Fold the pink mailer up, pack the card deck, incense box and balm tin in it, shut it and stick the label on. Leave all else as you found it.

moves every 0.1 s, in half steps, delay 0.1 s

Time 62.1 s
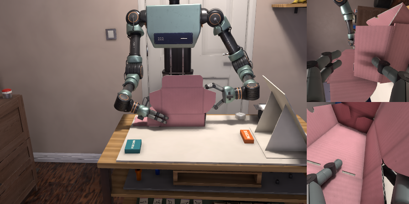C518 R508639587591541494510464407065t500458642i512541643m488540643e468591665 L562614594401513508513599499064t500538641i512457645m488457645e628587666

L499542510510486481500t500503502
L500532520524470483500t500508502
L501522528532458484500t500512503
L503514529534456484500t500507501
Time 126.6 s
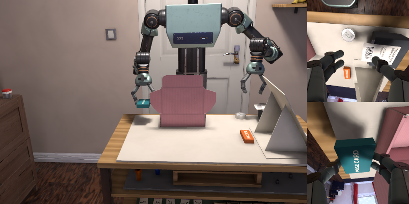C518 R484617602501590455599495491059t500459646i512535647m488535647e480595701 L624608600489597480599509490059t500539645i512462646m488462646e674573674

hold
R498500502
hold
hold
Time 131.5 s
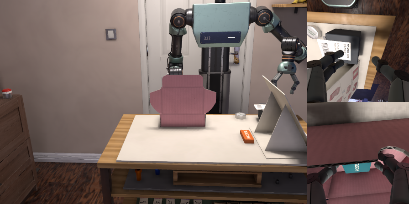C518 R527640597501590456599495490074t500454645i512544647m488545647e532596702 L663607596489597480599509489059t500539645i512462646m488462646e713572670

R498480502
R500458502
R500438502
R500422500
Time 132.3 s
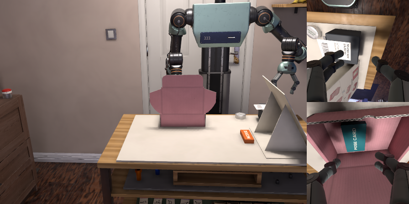C518 R527620597500590455599495490074t500454645i512544647m488545647e529597697 L663607596489597480599509489059t500539645i512462646m488462646e713572670

hold
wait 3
R498500502
hold
hold
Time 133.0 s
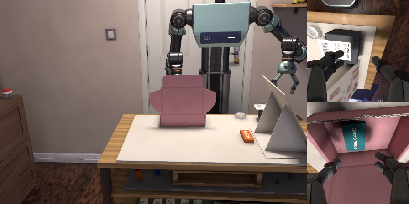C518 R527619597501590456599495490074t500454645i512544647m488545647e529597697 L663607596489597480599509489059t500539645i512462646m488462646e713572670

hold
R484488496503498488500 L498498486t500508500i500492500m500492500
R469478492507496479500 L496498469t500517500i500483500m500483500
R457474493511496473500 L491498459t500522500i500476500m500476500
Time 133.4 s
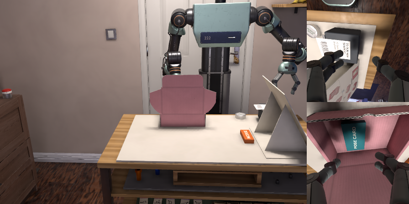C518 R525617597505590457599490491074t500454646i512545647m488545647e523596696 L663607594489597480599509489066t500542646i512459647m488459647e712574669

R454472495512496469500 L491498457t500528500i500473500m500473500
R454468495512498467500 L495498457t500519500i500481500m500481500
R458468495512498467500 L497498459t500512500
R462468495511496471500 L497500461t500505500i500494500m500494500
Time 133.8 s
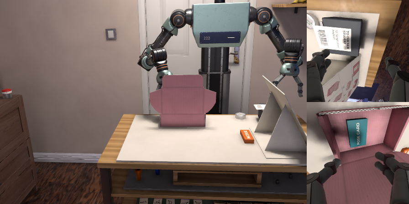C518 R516612595525590465595470491074t500454646i512545647m488545647e487581691 L661607584489597480599509489123t500571646i512431647m488431647e700583662

R468474496509498477500 L498500468t500505500
R484486498504498486500 L498498482t500503500
hold
R502496502500500500500
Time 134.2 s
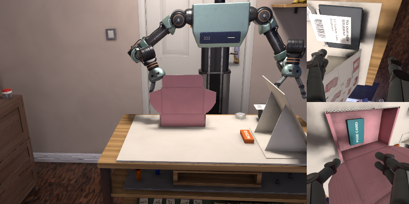C518 R511608594538587470590458491074t500454646i512545647m488545647e473567689 L660607578489597480599509489126t500576646i512426647m488426647e692587656

hold
R502498502
B500498500
B500491500
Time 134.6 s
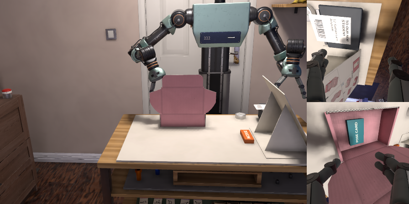C518 R511608594538588470590458490074t500454646i512545647m488545647e473567689 L661607579489597480599509489126t500576646i512426647m488426647e692587656

B501479500
B501466500
B501454501
B501445501
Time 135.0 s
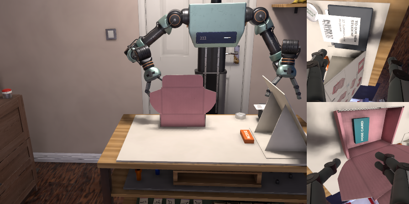C518 R505607594537588470590458490074t500454646i512545647m488545647e466567689 L654608579489597480599509489126t500576646i512426647m488426647e684587657

L494496503 B502439501
B502436500
B502433500
B502435501
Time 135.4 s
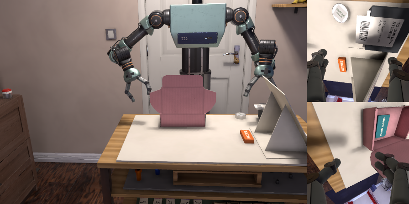C518 R479608596538588470590458491074t500454646i512545647m488545647e441567691 L628607581489597480599509489126t500576646i512426647m488426647e660587659

B502438501
B501445500
B501452500
B501463501
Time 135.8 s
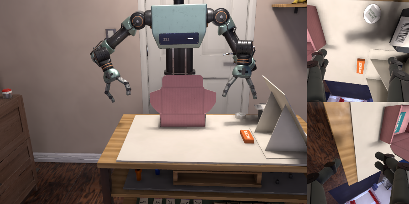C518 R450608598538587470590458491074t500454646i512545647m488545647e415567693 L599607584490597480599508490126t500576646i512426647m488426647e634587661

B501475501
B500487500
hold
hold
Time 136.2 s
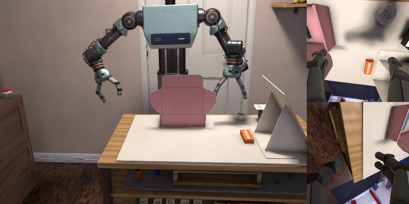C518 R441608599538587470590458491074t500454646i512545647m488545647e403567693 L590607584490597480599508490126t500576646i512426647m488426647e622587662

hold
hold
hold
hold
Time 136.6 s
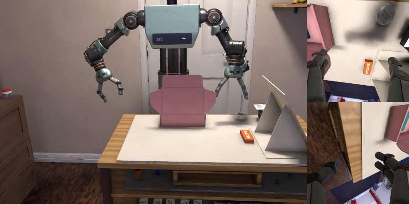C518 R442608599538588470590458491074t500454646i512545647m488545647e403567694 L592608584489597480599509490126t500576646i512426647m488426647e622587662

hold
hold
L526506485
L548512467500498500500
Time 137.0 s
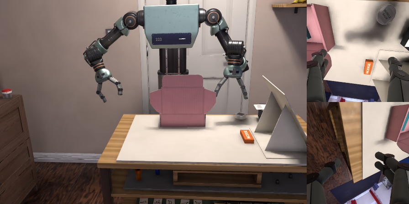C518 R442608599538588470590458491074t500454646i512545647m488545647e403567694 L591608584489597480599509490126t500576646i512426647m488426647e622587662

L562518449500492500500
L562524439500480500500
L541524440502462500500
L515522445502448498500
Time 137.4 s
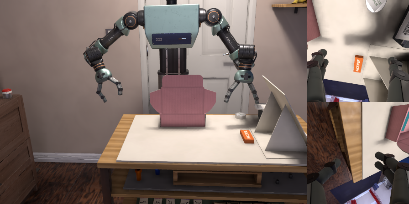C518 R442608599538588470590458491074t500454646i512545647m488545647e403567694 L604612573491598480600509500126t500576646i512426647m488426647e628582658

L496520451502440496500
L491518455502440496500
L491518457504438498500
L493518459502440498500
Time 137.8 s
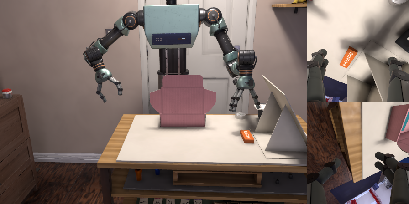C518 R442608599538588470590458491074t500454646i512545647m488545647e403567694 L604617562501598481591507541126t500576646i512426647m488426647e615586649

L493518459502440498500
L493516457502440498500
L491516455502440498500
L491518457504440498500
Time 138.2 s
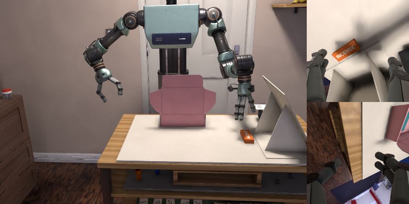C518 R442608599538588470590458491074t500454646i512545647m488545647e403567694 L602621553509599486565505576126t500576646i512426647m488426647e603586639

L493520457504438498500
L495518455502442498500
L495516459502446498500
L494514463502454498500
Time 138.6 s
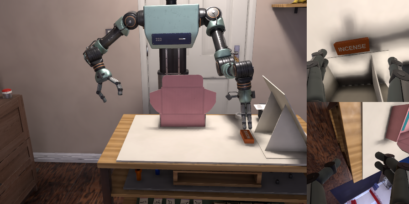C518 R442608599538588470590458491074t500454646i512545647m488545647e403567694 L601625543514599494527502596126t500576646i512426647m488426647e595579627

L496508479500472500500
L499502494498490500500
hold
hold
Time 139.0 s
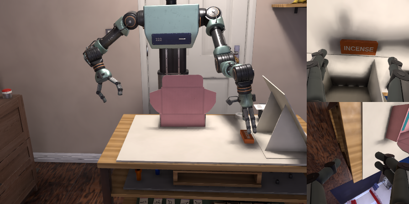C518 R442608599538588470590458491074t500454646i512545647m488545647e403567694 L600627539516599498510501600126t500576646i512426647m488426647e591574621

hold
L502498502
L504508502t500495500i500505500m500505500
L505528505
L505542505
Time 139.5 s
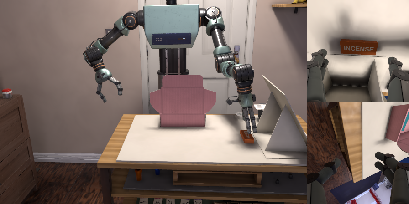C518 R442608599538588470590458491074t500454646i512545647m488545647e403567694 L600628539516599497510501600126t500575646i512427647m488427647e591574621

L503546504t500497499i500503499m500503499
L502542502t500497499i500503499m500503499
L502538502t500498500i500499500m500499500
L502526502t500495501i500504501m500504501
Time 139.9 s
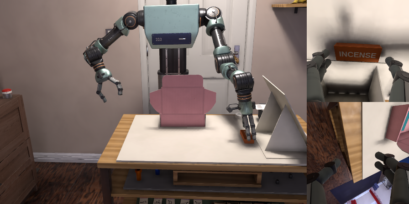C518 R442608599538588470590458491074t500454646i512545647m488545647e403567694 L601637540516599498510501600118t500569646i512433647m488433647e591574621

Lt500499500i500501500m500501500
Lt500496501i500505501m500505501
Lt500492502i500507501m500507501
L502498502t500501499i500499499m500499499
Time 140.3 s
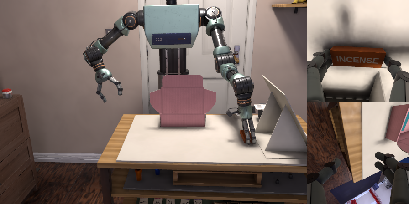C518 R442608599538588470590458491074t500454646i512545647m488545647e403567694 L601641540516599497510501600113t500566646i512435647m488435647e591574621

Lt500499499i500502499m500502499
Lt500500498i500501499m500502499
Lt500497499i500504499
Lt500496500i500504500m500504500
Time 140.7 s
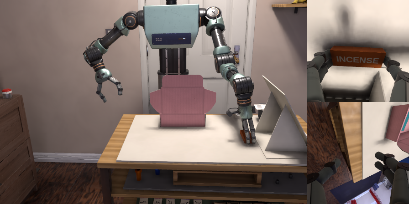C518 R442608599538588470590458491074t500454646i512545647m488545647e403567694 L601641540516599497510501600106t500563646i512439647m488439647e591574621

Lt500496500i500505500m500505500
Lt500501500i500501500
Lt500499500i500502500m500501500
Lt500494502i500504501m500503501
Lt500489502i500508501m500506501
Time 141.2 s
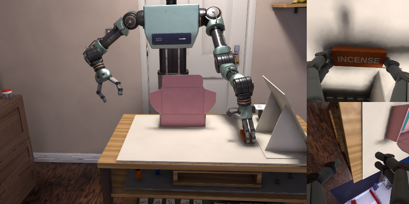C518 R442608599538588470590458491074t500454646i512545647m488545647e403567694 L601641540516599497510501600102t500562645i512442646m488442647e591574621

Lt500489502m500507501
L500484502500502500500t500489501i500509501m500508501
L500458502i500509501m500508501
L503442512500512500500
L502442530500530500500i500510501m500509501
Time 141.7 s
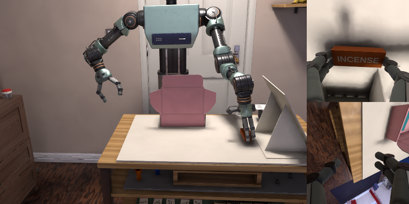C518 R442608599538588470590458491074t500454646i512545647m488545647e403567694 L601637540516599498511501599099t500559646i512443647m488443647e591574621

L502456549500548500500
L501470557500558502500
L503478557502562500500
L503480557502564500500
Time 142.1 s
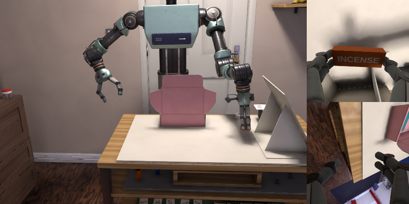C518 R442608599538588470590458491074t500454646i512545647m488545647e403567694 L601628548514599492540501592099t500559646i512443647m488443647e595582631

L504480555500564500500
L504480555500564500500
L504480553500562500500
L504482553502562500500
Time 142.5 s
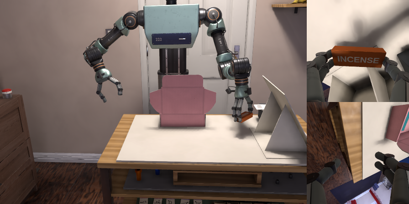C518 R442608599538588470590458491074t500454646i512545647m488545647e403567694 L601624558510599487573501568099t500559646i512443647m488443647e602588643

L504482555502562500500
L504480555500562500500
L493478560500556500500
L472478569502546500500
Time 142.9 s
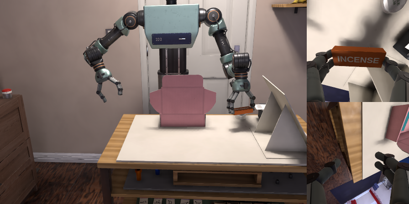C518 R442608599538588470590458491074t500454646i512545647m488545647e403567694 L602621569504599485596501530099t500559646i512443647m488443647e612589653

L456482565502530500500
L451488553500514502500
L464492534
L482496518
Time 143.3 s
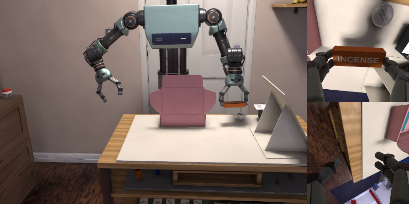C518 R442608599538588470590458491074t500454646i512545647m488545647e403567694 L594617583499599484600501500099t500559646i512443647m488443647e612592662

hold
L504500500502500500500
hold
hold
